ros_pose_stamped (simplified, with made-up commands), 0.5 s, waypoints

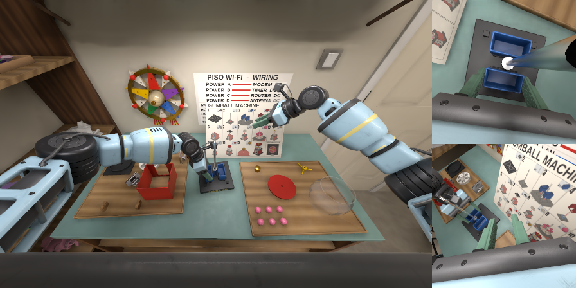R 611 -172 274, 35 63 -70, 87 -49 0, 29. L 522 34 59, 5 -36 -93, -99 -14 0, 69. Base. Head 0 44. Camera 120 0 628, 72 0 -70, 0 -100 0
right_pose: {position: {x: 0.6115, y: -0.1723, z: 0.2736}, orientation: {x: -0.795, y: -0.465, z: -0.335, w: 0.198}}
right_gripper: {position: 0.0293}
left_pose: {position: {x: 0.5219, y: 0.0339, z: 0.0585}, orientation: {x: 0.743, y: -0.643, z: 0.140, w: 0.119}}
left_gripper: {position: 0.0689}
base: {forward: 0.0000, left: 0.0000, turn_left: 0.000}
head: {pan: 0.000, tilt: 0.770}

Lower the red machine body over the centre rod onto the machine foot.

right_pose: {position: {x: 0.6115, y: -0.1723, z: 0.2734}, orientation: {x: -0.795, y: -0.465, z: -0.335, w: 0.198}}
left_pose: {position: {x: 0.5219, y: 0.0349, z: 0.0706}, orientation: {x: 0.743, y: -0.643, z: 0.140, w: 0.119}}
left_gripper: {position: 0.0839}
base: {forward: 0.0001, left: 0.0000, turn_left: 0.000}
